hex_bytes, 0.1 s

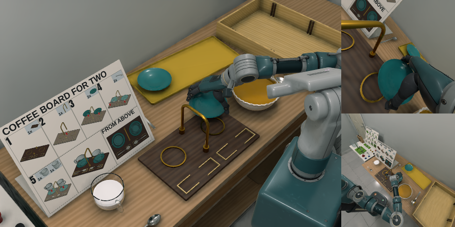R 123 1026 1016, -1 100 0, -89 -1 45, 96, tips 16 -22 117, 22 119 117, 5 116 119, -12 114 117, -28 109 99. Base. Camera 1090, 0 72 69, 100 1 0

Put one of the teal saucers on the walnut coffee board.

87A7A580A7FB7F1715000800800800800800800800800800800800800800800800800800800
